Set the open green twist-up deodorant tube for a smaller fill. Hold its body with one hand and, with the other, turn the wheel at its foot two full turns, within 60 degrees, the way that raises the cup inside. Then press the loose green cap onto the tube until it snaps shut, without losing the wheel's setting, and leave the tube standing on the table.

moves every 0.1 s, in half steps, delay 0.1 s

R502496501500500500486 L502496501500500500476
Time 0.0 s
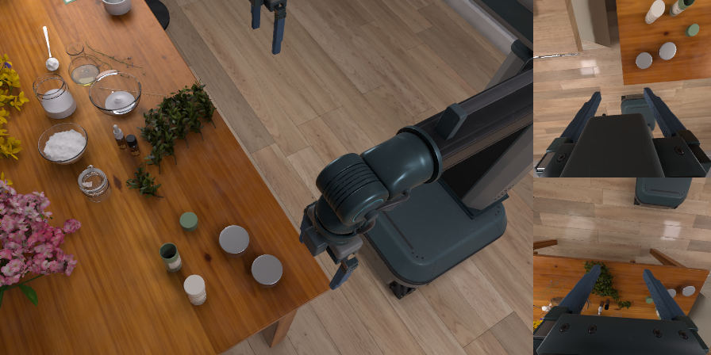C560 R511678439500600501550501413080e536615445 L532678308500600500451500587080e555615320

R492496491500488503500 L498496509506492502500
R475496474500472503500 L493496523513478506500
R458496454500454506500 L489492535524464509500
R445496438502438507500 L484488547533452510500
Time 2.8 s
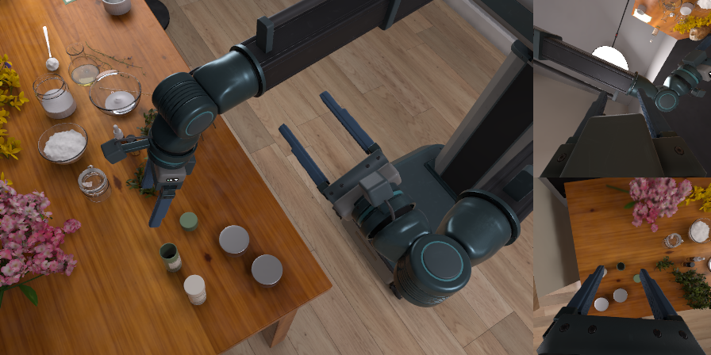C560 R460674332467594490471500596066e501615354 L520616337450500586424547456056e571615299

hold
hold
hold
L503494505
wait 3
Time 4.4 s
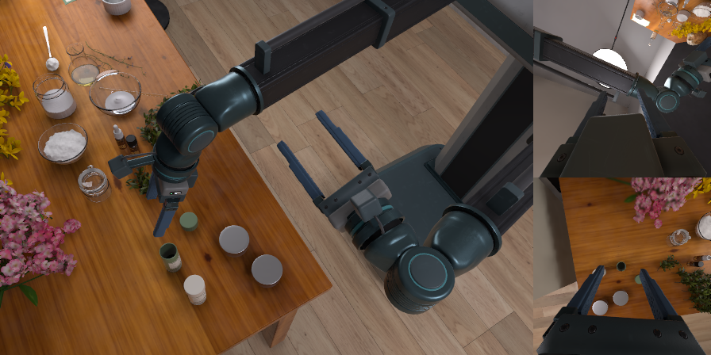C560 R460687332468594491472500596066e501629353 L520629338450501587424547455056e571629300

R502550501e498546499 L500544503e496546499
R502552501e497546497 L503546503e498546499
R502552501e497546497 L502546501e498546499
R502550501e498546499 L502546501e497546497
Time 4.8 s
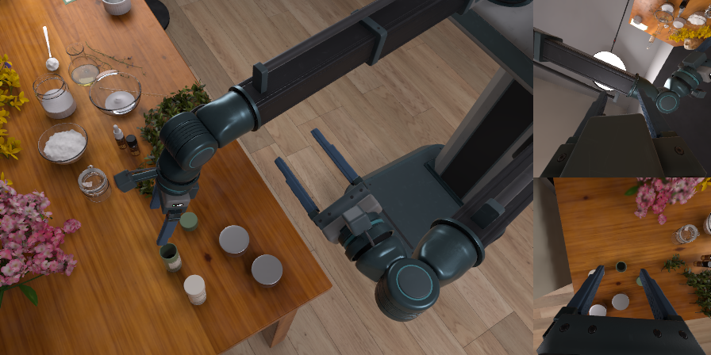C560 R460697332468594491472500596066e500639353 L520639338450501587424547455056e571639300

R502552501e496546499 L502548501e497546497
R502550501e497546497 L503546503e498546499
R502550501e497546497 L502544501e498546499
R502552501e496546499 L502546501e497546497
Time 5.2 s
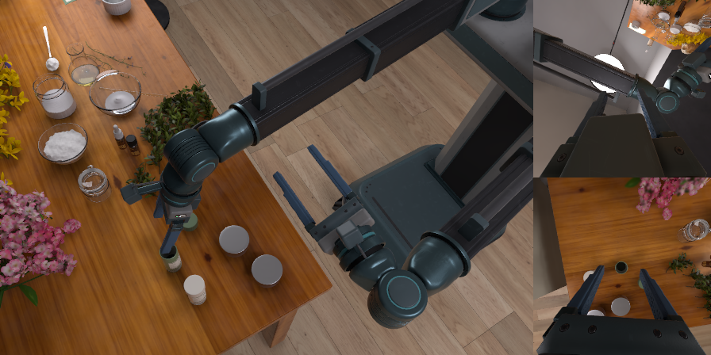C560 R460706332468594491472500596066e501646353 L520648338450502587424547455056e571646300

R502552501e496546499 L502548501e496546499
R502552501e496546499 L502546501e497546500
R502550501e498546499 L500544503e497546500
R502544501e502546501 L500538503e497546500
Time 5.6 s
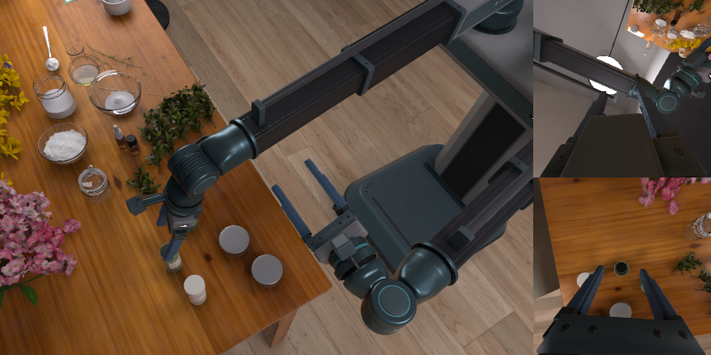C560 R460717332468594491472500596066e501659353 L520659338450501587424547455056e571659300

R502532501e504540501 L503526503e498540499
R502516501e502522501 L503514503e498522499
hold
hold
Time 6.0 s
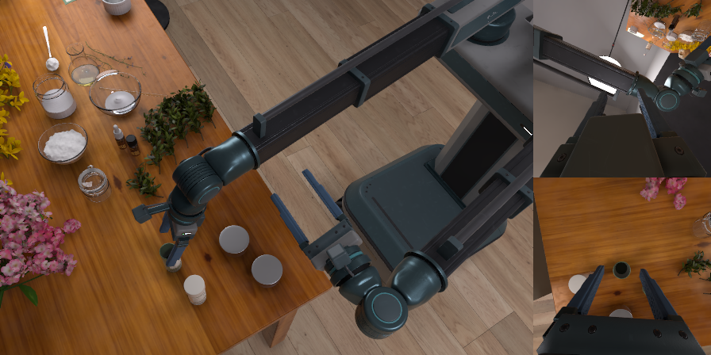C560 R460724332467594490472500596066e501664354 L520665338450500587423547456056e571664300

hold
hold
R502496501
R502504501e498508499 L502504501e497508497
R502518501e498524499 L502518501e497524497
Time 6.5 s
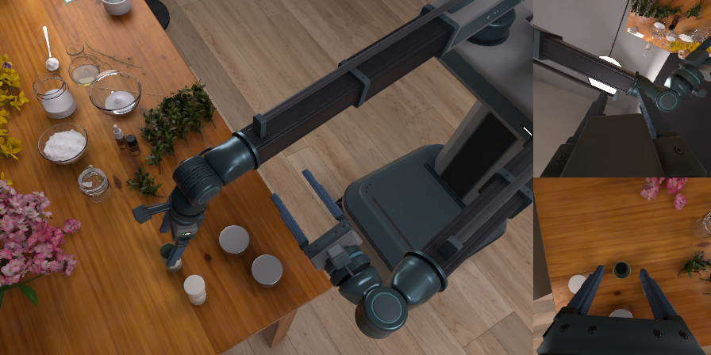C560 R460723332467594490472500596066e501664354 L520665338450500587423547456056e571664300

R502536501e496538499 L502536501e497538497
R502546501e494546498 L502546501e497546497
R502548501e494548498 L502548501e497548497
R502540501e498546499 L502540501e497546497
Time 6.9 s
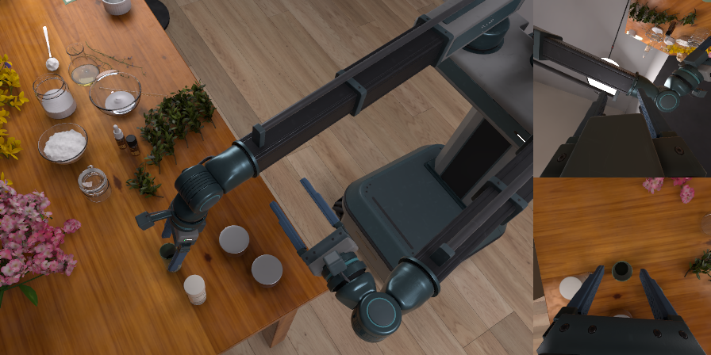C560 R460732332467594490472500596066e501671354 L520673338450500587424547456056e571671300

R502526501e500532500 L502524501e497532497
R502508501
hold
hold
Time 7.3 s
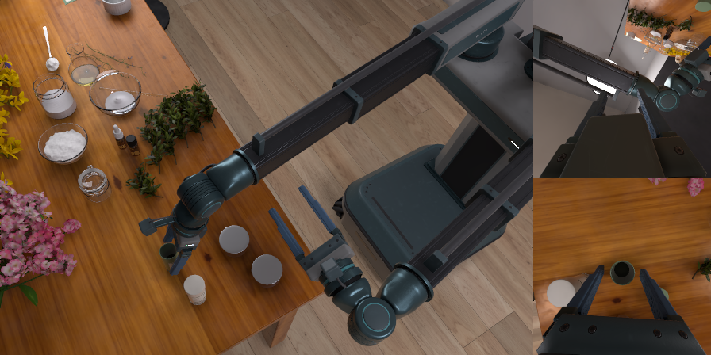C560 R460737332467594490472500596066e502678354 L520678338450500587423547456056e571678300

hold
R499496502500500500467
hold
hold
hold
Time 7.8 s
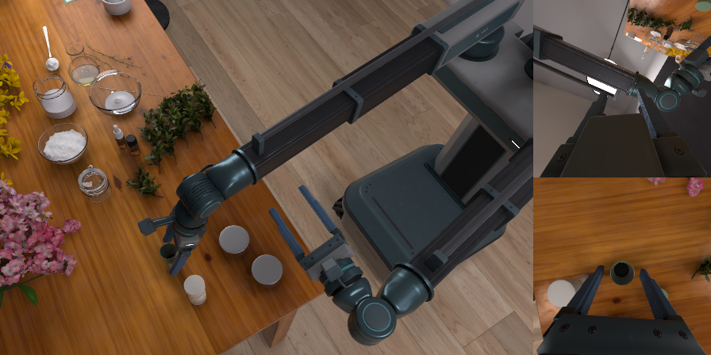C560 R460737332467594490472500596066e501677354 L520678338450500587423547456056e571677300

hold
hold
hold
R502496501500500500493
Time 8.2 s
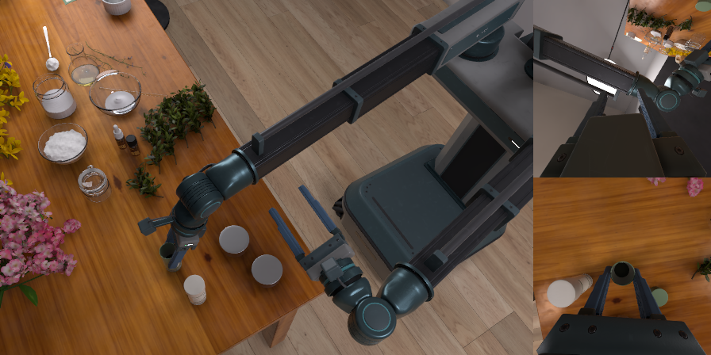C560 R460737332467594490472500596037e501677354 L520678338450500587423547456056e571677300

hold
hold
R502492501 L502492501
R502480501e499486502 L502482501e498486499
R502464501e499470502 L502464501e498470499
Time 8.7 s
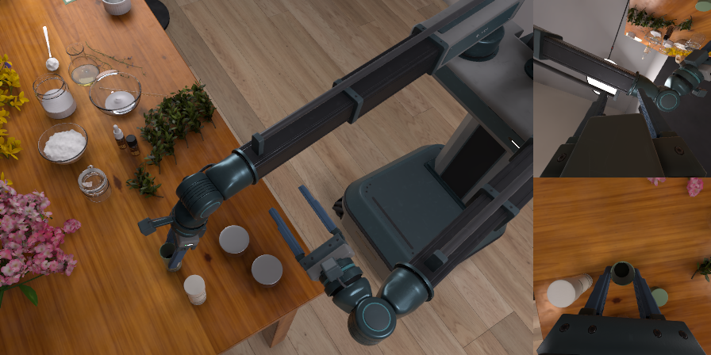C560 R460737332467594490472500596037e501677354 L520678338450500587423547456056e571677300

R502448501e502458501 L502448501e498458499
R502436501e506454502 L502438501e498454499
R502434501e507454504 L502436501e497454500
R502438501e503454503 L500442503e497454500
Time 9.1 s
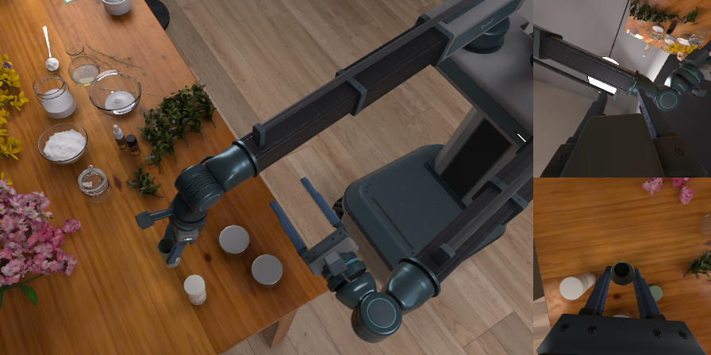C560 R460728332466594490472500596037e502669354 L520669338450499587423547456056e571669300

R500438500e500454500 L500444503e497454500
R500438500e500454500 L502444501e498454499
R502440501e499454502 L502446501e498454499
R500448503e494454500 L503454503e498454499
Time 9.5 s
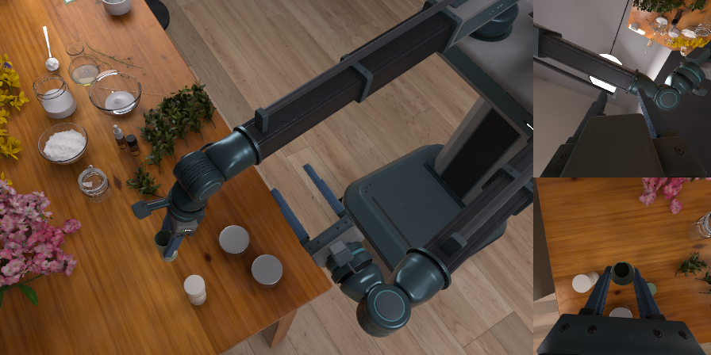C560 R460718332465593490472500596037e502659354 L520659338450498587423547456056e571659300

R500462503e493466499 L503470503e498466499
Re496486499 L502484501
hold
R502498501
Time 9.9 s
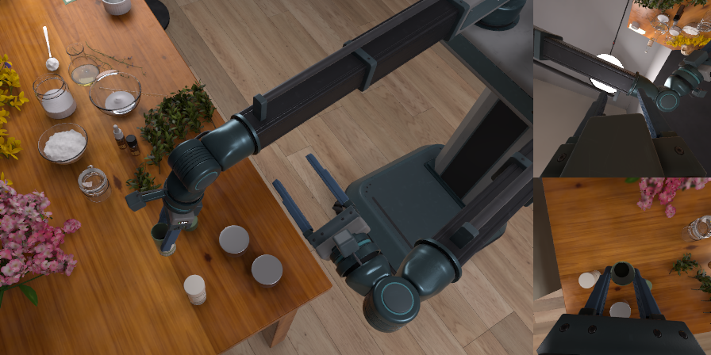C560 R460711332467594490472500596037e501652354 L520653338450500587424547456056e571652300

hold
hold
R515500507488502490500 L499498502
R528504516475506477500 L496498499500498500500
R544498529466508463500 L494500498498496499500
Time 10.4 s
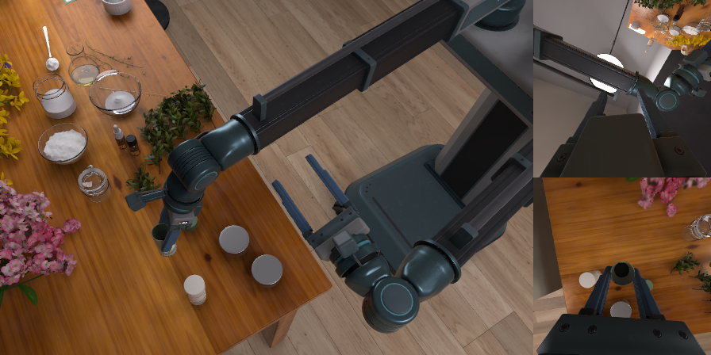C560 R462712333471595486473506596037e500653359 L519653337450500586424547456056e571653300

R554486535459510455500 L493500496498494499500
R561472539453510453500 L494502495498494499500
R565456541451508453500 L492502494498494499500
R567440541449506455500 L491502495498494499500
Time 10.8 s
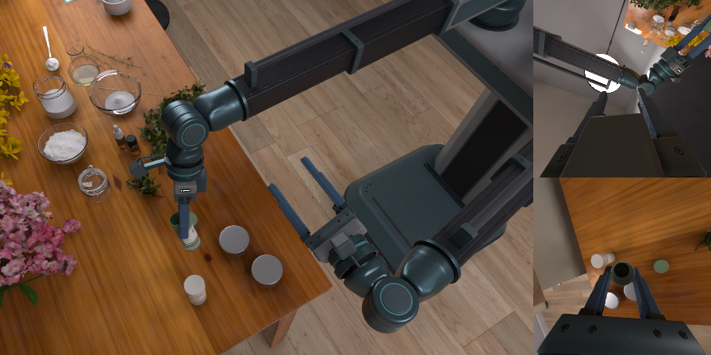C560 R471711339495593462485536592037e496652375 L518654336447501585426547453056e571652300

R567424538448504456500 L491502495498496499500
R567410535448504459500 L493502496498496499500
R565398531447504461500 L492502494498494499500
R563384524444502461500 L492502494498494499500
